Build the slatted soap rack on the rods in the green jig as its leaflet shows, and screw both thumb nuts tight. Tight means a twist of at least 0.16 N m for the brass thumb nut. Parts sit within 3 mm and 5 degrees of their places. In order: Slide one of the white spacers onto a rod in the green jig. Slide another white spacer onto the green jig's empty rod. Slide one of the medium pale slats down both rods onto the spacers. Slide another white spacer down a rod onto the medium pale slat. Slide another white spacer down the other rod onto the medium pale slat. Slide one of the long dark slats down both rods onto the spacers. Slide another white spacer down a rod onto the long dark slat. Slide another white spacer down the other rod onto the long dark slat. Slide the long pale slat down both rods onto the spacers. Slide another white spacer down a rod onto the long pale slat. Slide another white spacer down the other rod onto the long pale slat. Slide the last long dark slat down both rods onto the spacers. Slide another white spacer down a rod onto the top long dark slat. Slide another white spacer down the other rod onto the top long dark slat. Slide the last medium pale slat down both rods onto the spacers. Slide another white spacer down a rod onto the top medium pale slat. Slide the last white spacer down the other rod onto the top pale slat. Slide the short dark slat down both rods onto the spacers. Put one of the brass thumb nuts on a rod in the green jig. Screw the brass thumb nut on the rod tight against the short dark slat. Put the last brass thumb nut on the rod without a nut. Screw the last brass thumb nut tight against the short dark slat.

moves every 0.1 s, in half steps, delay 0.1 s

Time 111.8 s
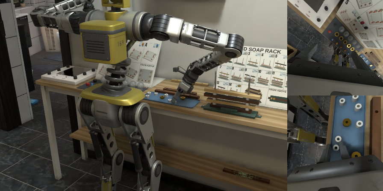C521 R534662648446583514526500597028e590578585 L423591730500600500600500497110e363555695

R500500500500500500488
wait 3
R500500500500500500496
hold
hold
R502486501
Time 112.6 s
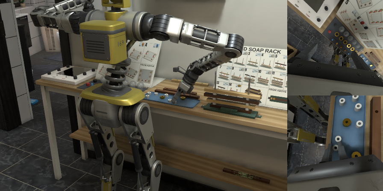C521 R534662648446583514526500597019e590578585 L423591730500600500600500497110e363555695

R505470498500502500500
R520450489500504500500
R537434482502508501500
R554426474502510501500
R566424466499512502500
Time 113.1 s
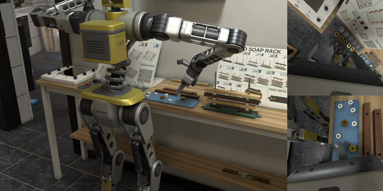C521 R540650645447583517530499595019e590571577 L423591730500600500600500497110e363555695

R571422464499514502500
R571422464500514500500
R570424466500514500500
R570424466499514502500
R573424465499514502500
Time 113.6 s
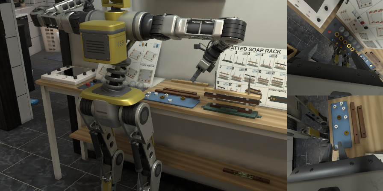C521 R559628635449583524543500590019e583557556 L423591730500600500600500497110e363555695

R573424465500514500500e465486456
R574430463500514500500
R577440460497514501500
R587462458497514501500
R595484455500514500500
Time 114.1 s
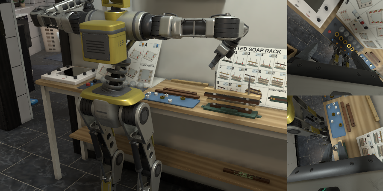C521 R580610624453583530555500584019e573552545 L423591730500600500600500497110e363555695

R599496450500514500500
R600500449500514500500
R599502450498514499500
R597504451498514499500e520514520
R590508455498514499500
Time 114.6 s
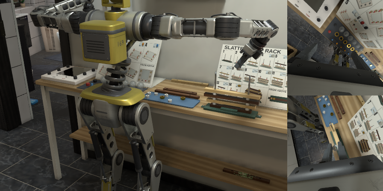C521 R607608610457582537565501576019e574552546 L423591730500600500600500497110e363555695

R579514461501512498500
R550518476
R522520490498502499500
R506514496
hold
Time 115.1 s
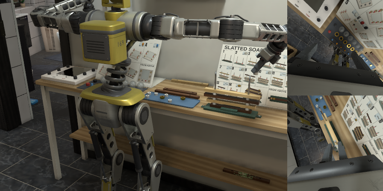C521 R621612603460583539571501571019e579555551 L423591730500600500600500497110e363555695

hold
hold
hold
R491502509500502500500
R483502519
R480502520
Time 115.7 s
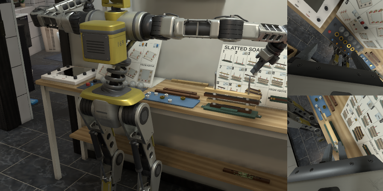C521 R620613604460583540571501570019e579554551 L423591730500600500600500497110e363555695

R481500518501500498500
R485500513
R492502507
R498506504
R500510500
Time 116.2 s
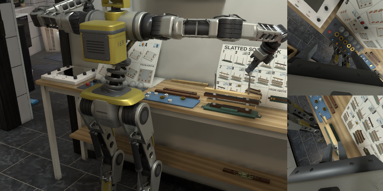C521 R616613608461583540571500570019e577554549 L423591730500600500600500497110e363555695

R500512500
R500512500
R500508500
hold
hold
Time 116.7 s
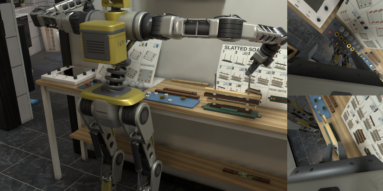C521 R617616608461583540571500570019e578554550 L423591730500600500600500497110e363555695

R500516500
R500534500
R502558501
R502574501
R503576499
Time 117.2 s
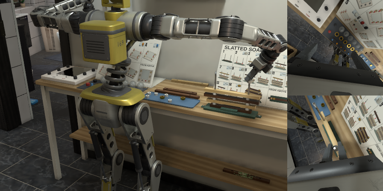C521 R616627608460583540571500570018e580555553 L423591730500600500600500497110e363555695

R503564499
R503540499
R502518501
hold
R502502501
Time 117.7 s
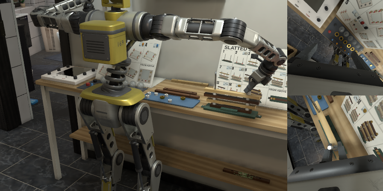C521 R616637608461583540571500570018e582557556 L423591730500600500600500497110e363555695

hold
hold
R503500499500502500514
R503500499500502500510
R500496500500500500500
R497480501
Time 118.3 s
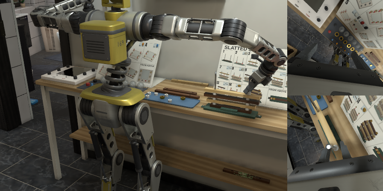C521 R617637608461583540572500570028e582557556 L423591730500600500600500497110e363556695

R497460501
R500432500
R499410502
R492408503e481490474
R480418511e482494477
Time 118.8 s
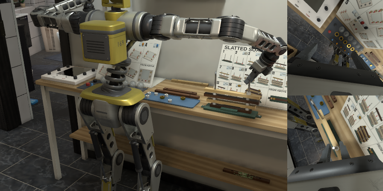C521 R616620608461583540572500570028e578554550 L423591730500600500600500497110e363555695

R456444529e480496476
R434470545
R419484553
R414492555
R413506557
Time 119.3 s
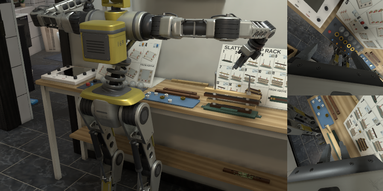C521 R603609617461583540571500570028e574552545 L423591730500600500600500497110e363555695

R415520556
R418532555
R419538553
R419540553
R419540553
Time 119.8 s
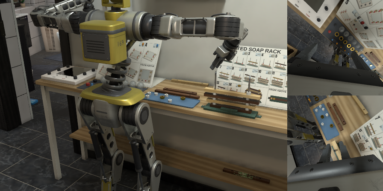C521 R580615633461583540571500570028e575552546 L423591730500600500600500497110e363555695

R419540553
R419538553
R419538553
R419540553
R419540553
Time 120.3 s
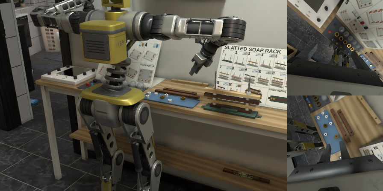C521 R557626648461583540571500570028e583557558 L423591730500600500600500497110e363555695

R419540553
R421538554e525550590
R420538552
R421538554
R419540553
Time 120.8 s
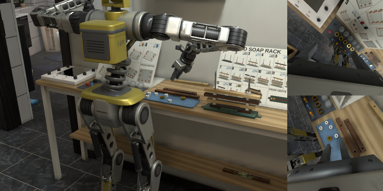C521 R535637663461583540571500570028e591571581 L423591730500600500600500497110e363555695

R421540554
R422540552e475562594
R422538552
R425536550
R442528537
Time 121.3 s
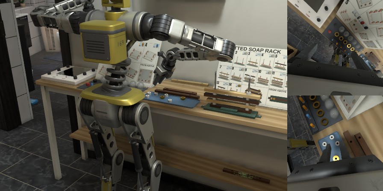C521 R510650679461583540571500570028e583592612 L423591730500600500600500497110e363555695

R463518523
R484508510
R497502503
hold
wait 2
R500514500
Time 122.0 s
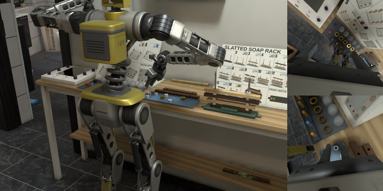C521 R503653684461583540571500570028e580596616 L423591730500600500600500497110e363555695

R499528497
R497536497500498500500
R497540497
R498532499
R500518500
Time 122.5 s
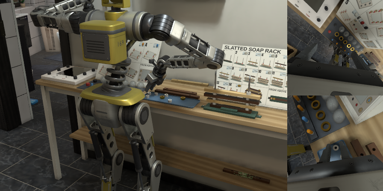C521 R503660683461583540571500571028e578599616 L423591730500600500600500497110e363555695

R500508500
hold
hold
R500498500500500500488
hold
hold
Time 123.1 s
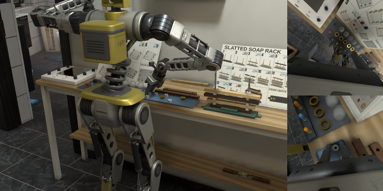C521 R503663683461583540571500571028e577600615 L423591730500600500600500497110e363555695

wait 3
R500500500500500500496
hold
hold
R501488498e506490505
R503474497
R519458487
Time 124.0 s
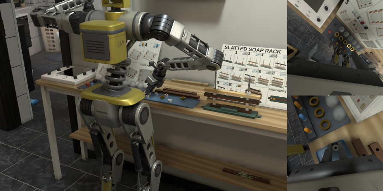C521 R503662683461583540571500571019e578599616 L423591730500600500600500497110e363556695

R537448475
R557444462
R570446452
R574446448
R574446448
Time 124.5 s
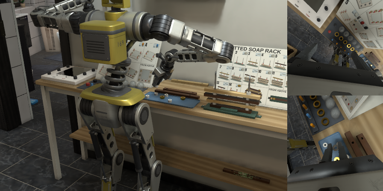C521 R515648675461583540571500570019e587588604 L423591730500600500600500497110e363556695

R574448448
R574448448
R574446448
R574446448
R576448449
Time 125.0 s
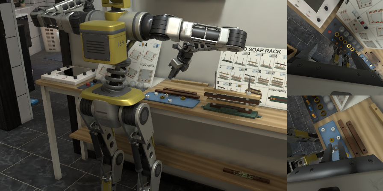C521 R535633660461583540571500570019e591569577 L423591730500600500600500497110e363556695

R576448449
R576448449
R576448449
R574448448e457476439
R574450448e458486446
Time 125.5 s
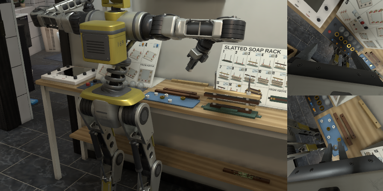C521 R556618645461583540571500570019e581555553 L423591730500600500600500497110e363556695

R577462447e464492458
R579480446
R582500445
R579514446
R561516457
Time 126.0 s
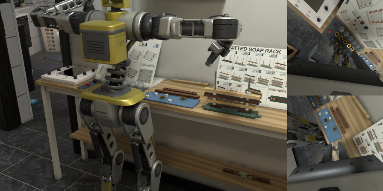C521 R578610630461583540571500571019e571552543 L423591730500600500600500497110e363556695

R539512472
R519508487
hold
hold
hold
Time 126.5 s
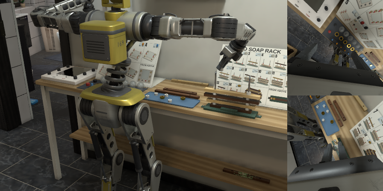C521 R587613623461583540571500571019e571552542 L423591730500600500600500497110e363556695

hold
R491500509
R481502518
R478504519
R481502518
R487502514
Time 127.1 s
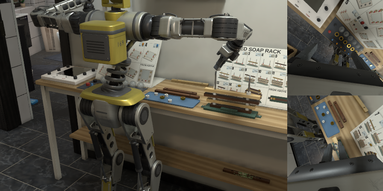C521 R584613627461583540571500571019e572552543 L423591730500600500600500497110e363556695

R492502507
R497506503
R500510500500502500500
R500512500
R500512500
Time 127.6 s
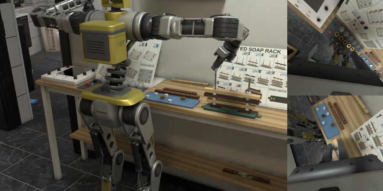C521 R582615628461583540571500570019e572552544 L423591730500600500600500497110e363556695

R500508500
hold
hold
R500516500
R500534500
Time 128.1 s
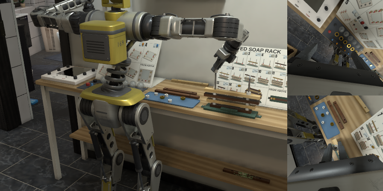C521 R582616628461583540571500570019e573552544 L423591730500600500600500497110e363556695

R500558500
R500576500
R500574500
R500562500
R500540500
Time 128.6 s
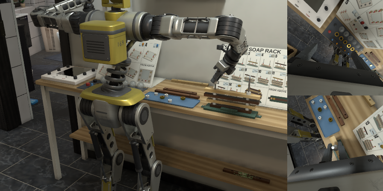C521 R582634628461583540571500570019e577554549 L423591730500600500600500497110e363556695

R500520500
hold
hold
hold
R500500500500500500515
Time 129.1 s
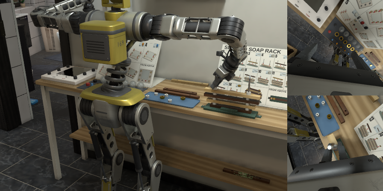C521 R582638628461583540571500570019e578554550 L423591730500600500600500497110e363556695

R500500500500500500508
hold
hold
R500490500
R500472500
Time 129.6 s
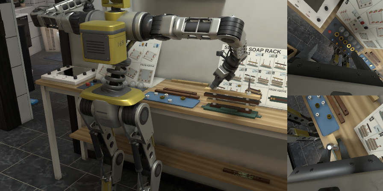C521 R582637628461583540571500570027e578554550 L423591730500600500600500497110e363556695

R500444500e483498479
R500416500
R497410503500500500507
R489422510498498499500
R477458527495496496500
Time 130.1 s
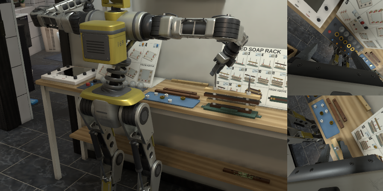C521 R582619629462583540571499570034e573553545 L423591730500600500600500497110e363556695

R463506549493492492500
R450540563491490491500
R445552568491490491500
R443556569492490490500
R443556569491490487500
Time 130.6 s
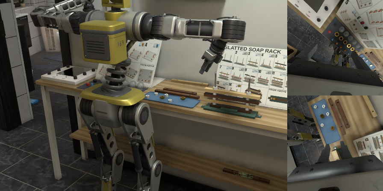C521 R570624644465589530565500576034e582556555 L423591730500600500600500497110e363556695

R445556568491492487500
R445556568492492488500e531542606
R445554568492490488500
R445554569491490487500
R444556567491492487500
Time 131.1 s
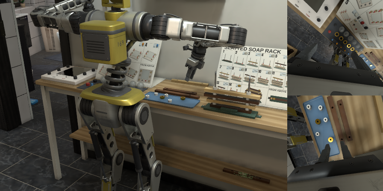C521 R554640663474595519558500582034e592568583 L423591730500600500600500497110e363556695

R445554568492492488500
R454544558494492489500
R467532540497494492500
R481518522498496495500
hold
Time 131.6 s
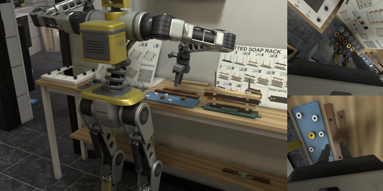C521 R542652678482598511552500585034e589579611 L423591730500600500600500497110e363556695

R499500502
hold
R500500500
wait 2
R500510500500500500496
R500522500
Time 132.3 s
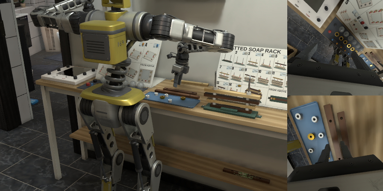C521 R542652678483598511552500585034e588580613 L423591730500600500600500497110e363556695

R498536499
R498544499
R499542497499500502500
R500532500
R500522500
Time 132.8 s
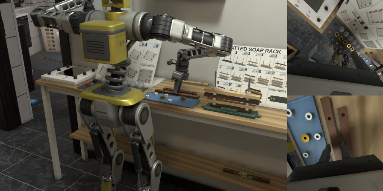C521 R542663678482598510552501585030e586585614 L423591730500600500600500497110e363556695

R500512500
R500506500
hold
hold
R500500500500500500482
hold
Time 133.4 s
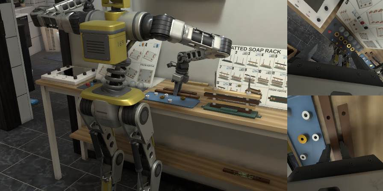C521 R542665678482598510552501585030e586586614 L423591730500600500600500497110e363556695

hold
hold
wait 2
R502486501
R503472497
R516454485e516470479
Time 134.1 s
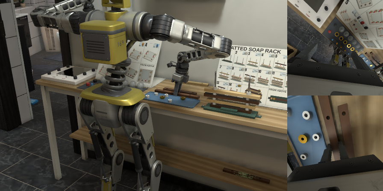C521 R542664678482598510552501585023e586585614 L423591730500600500600500497110e363556695

R528438473e524456461
R543432458
R554432448
R559430443
R559430443
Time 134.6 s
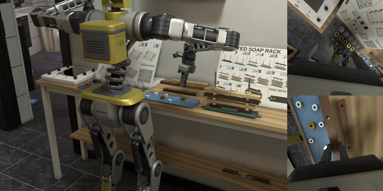C521 R553646668482598511552500585023e592572596 L423591730500600500600500497110e363555695

R559432443
R559432443
R559432443
R558432445
R558432445
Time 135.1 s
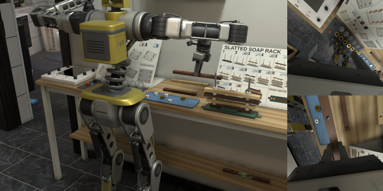C521 R567628653482598511552500585023e591563578 L423591730500600500600500497110e363555695

R559432443
R559432443500500500500
R559432443
R556438440
R547446434
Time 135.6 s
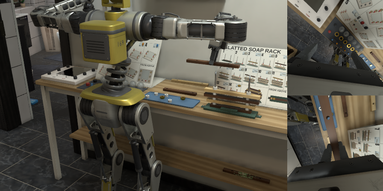C521 R583609637482598511552500586023e584557560 L423591730500600500600500497110e363555695

R534466421e463498442
R522484407
R514496401
R510498404
R507500426
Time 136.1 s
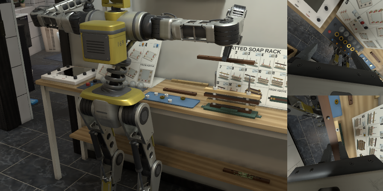C521 R592601614482598511552500586023e572556543 L423591730500600500600500497110e363556695

R504500451
R502500477
R501500494
hold
hold
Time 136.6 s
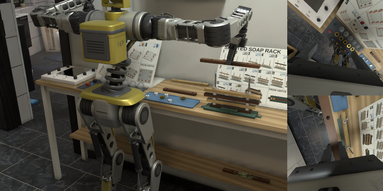C521 R592601602482598511552500586023e564555536 L423591730500600500600500497110e363556695

hold
R510516516
R520532533
R527540547
R530540551
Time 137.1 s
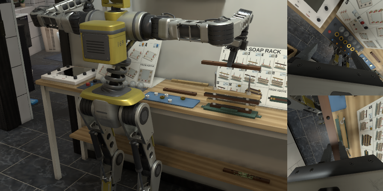C521 R596607609481598511552501586023e570555541 L423591730500600500600500497110e363556695

R524538544501500498500
R518532532
R511522520
R505514509
R503510503
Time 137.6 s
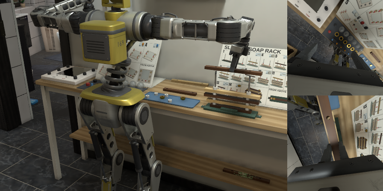C521 R601615617482598511552500586023e576555547 L423591730500600500600500497110e363556695

R500510500
R500512500
R500514500
hold
hold
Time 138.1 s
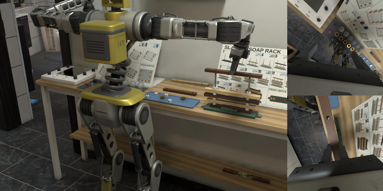C521 R601618617482598511552500586023e576555548 L423591730500600500600500497110e363556695

hold
R500512500
R500530500
R500552500e506508505
R500568500
